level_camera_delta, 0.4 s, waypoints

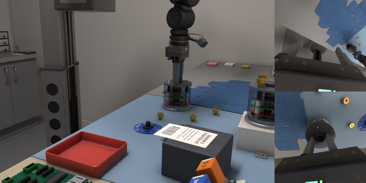R 145 204 936, 0 100 0, -40 0 -92, 38. L 355 -118 1330, 0 100 0, -18 0 -98, 110. Base. Camera 1130, 0 26 97, 100 -1 0

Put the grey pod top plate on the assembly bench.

R500499500500500500488 L500500500 B500500500
